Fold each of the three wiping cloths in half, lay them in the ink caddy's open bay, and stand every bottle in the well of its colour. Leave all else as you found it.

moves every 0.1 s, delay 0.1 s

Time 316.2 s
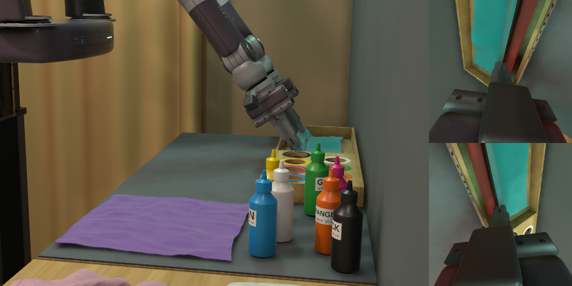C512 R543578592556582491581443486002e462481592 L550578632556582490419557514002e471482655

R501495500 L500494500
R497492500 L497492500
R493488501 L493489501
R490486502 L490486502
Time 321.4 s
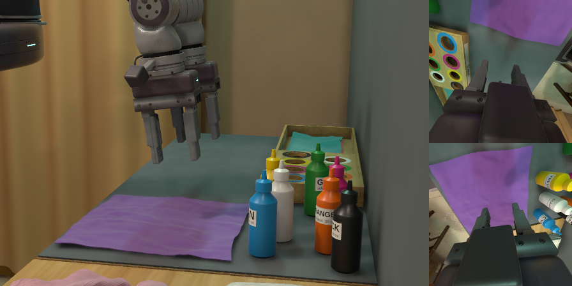C512 R483562486514599499598486483052e440445495 L491562526514599498402514516052e445452556

R485513465500500506500 L486512465501500506503
R485513464501500507500 L486512464500500506500
R486512466501500506503 L487512466500500506500
R489509474500500504500 L490510474500500505500
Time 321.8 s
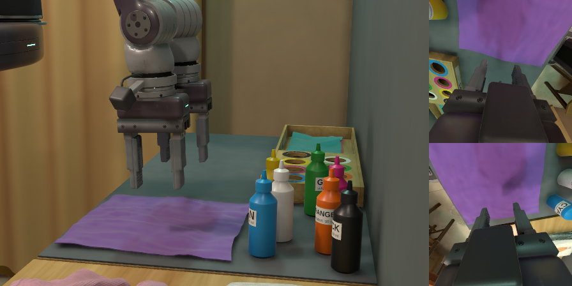C512 R477568470504600500598496483055e441450483 L485568510504600500401504516055e444463547

R493505484499500503500 L493506484500500503500
R496502493 L496502493
hold
hold
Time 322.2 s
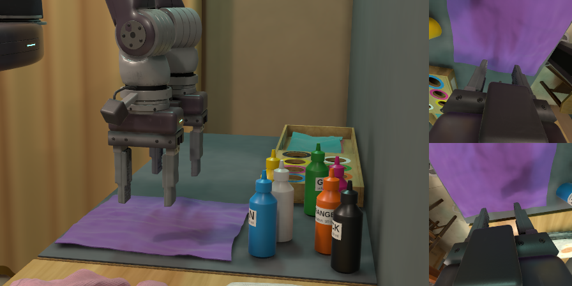C512 R475571464500600500599500483055e441454478 L483570503500600501401500516055e444470542

hold
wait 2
R500498502 L500499502
hold
R500498502
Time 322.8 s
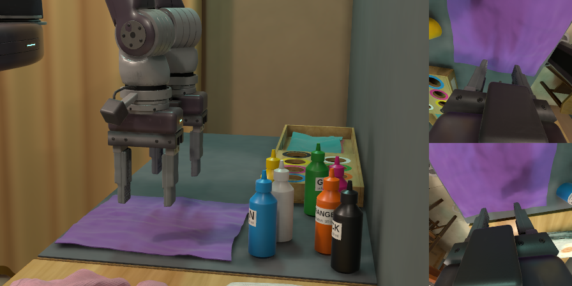C512 R475570464500600500599500483055e441454478 L483570503500600501401500516055e444470542

hold
hold
hold
R500508501 L500507502
R500517502500499500500 L500517502
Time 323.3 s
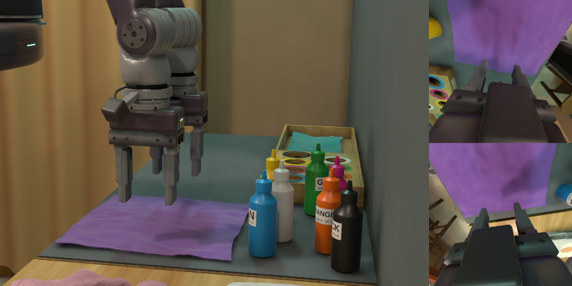C512 R475570464500600500599500483055e441454478 L483570503500600500401500516055e444470542

R500525502 L500524501499500500500
R500527501500500500500 L500527501
R500523501 L500523502
R499515501 L499516502
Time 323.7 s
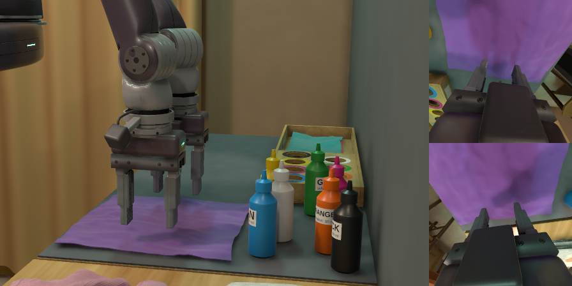C512 R476580464500600500599500484055e444462477 L483580504500600500401500516055e445478541

R499510502 L499510501
R499507501 L499507501
R499504501 L499504501
R499502501
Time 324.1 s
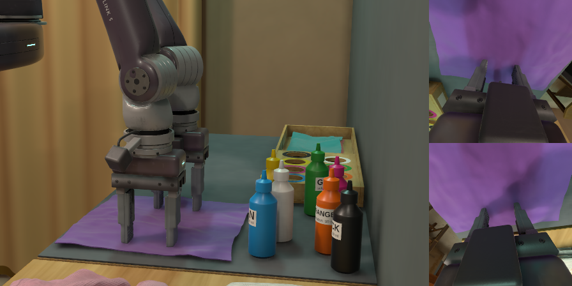C512 R476586465500600500599500484055e445467477 L483586504500600500401500516055e446483541

hold
hold
R499502501500500500490 L499501501500501500490
R499502501500500500490 L499501501500501500490
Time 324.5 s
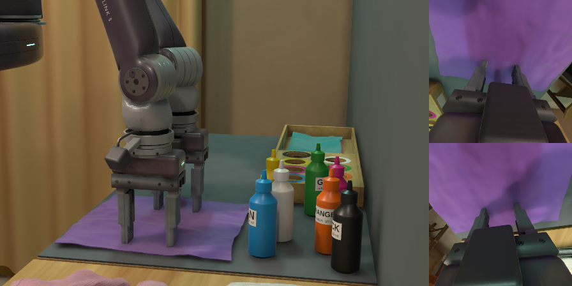C512 R476586465500600500599500484053e445467477 L483586504500600500401500516055e446483541

hold
hold
R499502501501500500490 L500501501500500500492
R499502501501500500490
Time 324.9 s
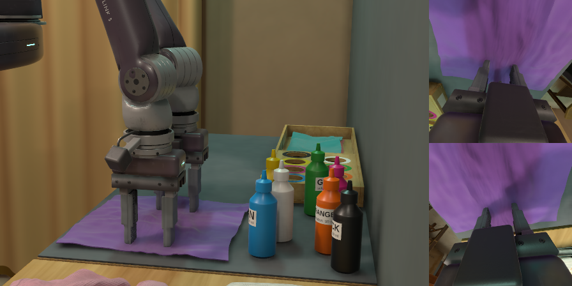C512 R476586465500600500599500484046e445467477 L483586504500600500401500517038e446483541

hold
L499501501
R499502501500500501491 L499501501500500500491
hold
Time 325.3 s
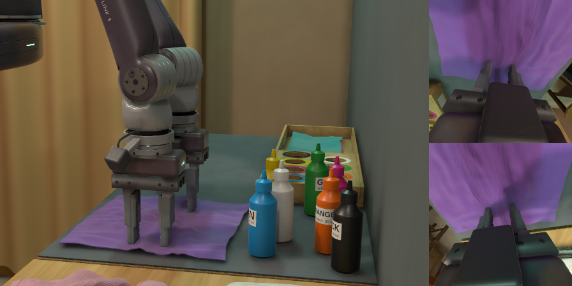C512 R476586464500600500599500484030e445467476 L483586504500600500401500517030e446483541

R498502501500500500500
hold
hold
hold
R500499501500500500503 L499499501500500500503
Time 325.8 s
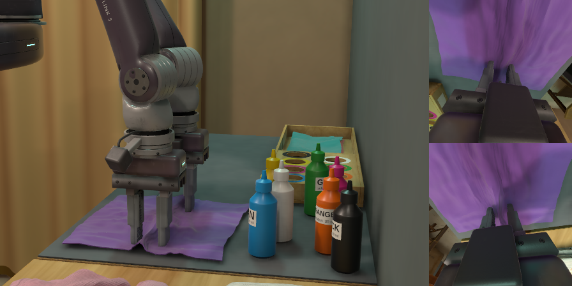C512 R476586464500600500599500484029e445467477 L483586504500600500401500517030e446483541

hold
hold
hold
hold
R499501501500500500495 L500501501500500500494
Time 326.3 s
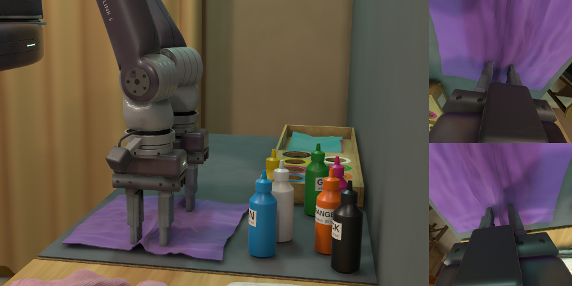C512 R476586464500600500599500484032e445467477 L483586504500600500401500517032e446483541

R499502501500500500490 L500502501500500500490
R499502501500500500490 L499502501500500500490
hold
hold
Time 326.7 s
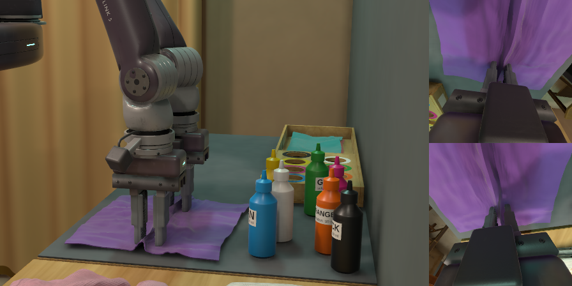C512 R476586464500600500599500483019e445467477 L483586503500600500401500517019e446484541

R499502501500500500490 L499502501500500500491
hold
R499502500500500500495 L499502501500500500495
R499502500500500500495 L499502501500500500495
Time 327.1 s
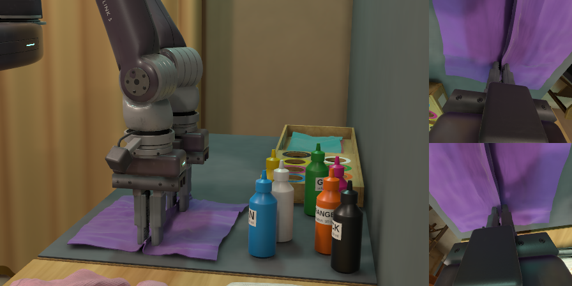C512 R476586465500600500599500483004e445467477 L483586503501600500401501517003e446484541

hold
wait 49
R500497500 L499497501
R500491500 L499491502
R499483501 L499482501
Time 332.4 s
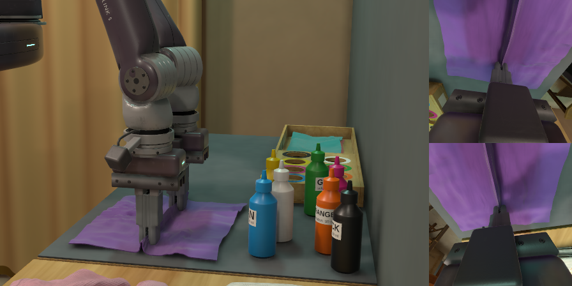C512 R476585464500600500599500483003e445467477 L483585503500600500401500517003e445483541

R498476501 L499476502
R498473501 L498473502
R498473501 L499473502
R499474501 L499474501
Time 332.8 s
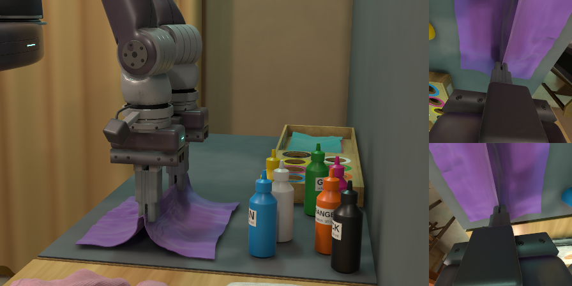C512 R476575464501600500599499483003e443459477 L483575503501600499401501517003e445475542

R499475500 L500475501
R499475501 L500474501
R499474501 L499473502
R501473502 L500473503
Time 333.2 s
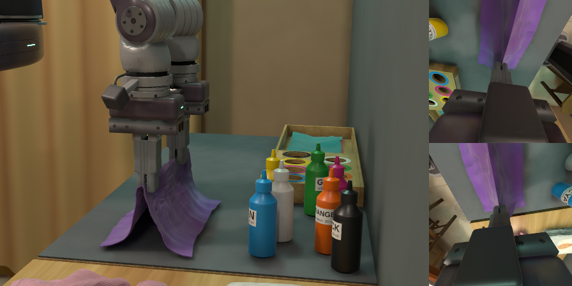C512 R476565464501600500599499483003e439451479 L483565503501600500401501517003e443466543

R502473503499500499500 L502474504500499499500
R505473506499500497500 L504474507500499497500
R508473508499500496500 L506473509500500495500
R510473510499500495500 L508473511499500495500
